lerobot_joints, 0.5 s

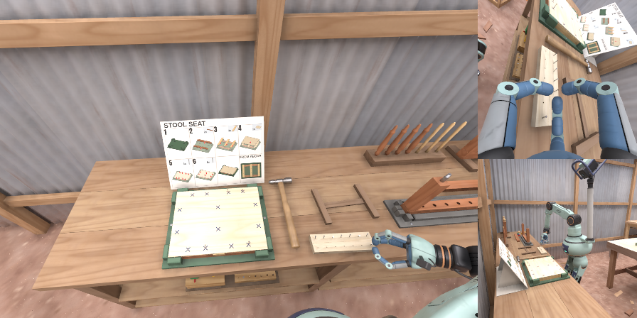R joints 69 60 102 47 79 -98, 257 -252 874, 43 80 -42, 90 -35 26, 16, tips 0 -16 132, 14 8 133, -14 8 132. Torso joints 313. Base. Head -5 48. Camera 48 203 1564, 67 -6 -74, -9 -100 0
{"j1.pos": 69.0, "j2.pos": 60.5, "j3.pos": 102.1, "j4.pos": 47.3, "j5.pos": 78.8, "j6.pos": -97.5, "grip.pos": 11, "thumb_x.pos": 0.0, "thumb_y.pos": -15.6, "thumb_z.pos": 132.4, "index_x.pos": 13.8, "index_y.pos": 7.9, "index_z.pos": 132.8, "middle_x.pos": -13.8, "middle_y.pos": 7.9, "middle_z.pos": 132.3, "t1.pos": 313.1, "forward.pos": 0.0, "left.pos": 0.0, "turn_left.pos": 0.0, "pan.pos": -4.9, "tilt.pos": 48.1}

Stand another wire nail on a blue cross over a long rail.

{"j1.pos": 57.4, "j2.pos": 45.0, "j3.pos": 112.6, "j4.pos": 28.4, "j5.pos": 51.4, "j6.pos": -74.9, "grip.pos": 11, "thumb_x.pos": 0.0, "thumb_y.pos": -15.7, "thumb_z.pos": 132.4, "index_x.pos": 13.4, "index_y.pos": 8.3, "index_z.pos": 132.7, "middle_x.pos": -13.9, "middle_y.pos": 7.9, "middle_z.pos": 132.2, "t1.pos": 313.1, "forward.pos": 0.0, "left.pos": 0.2, "turn_left.pos": 0.0, "pan.pos": -4.9, "tilt.pos": 48.0}
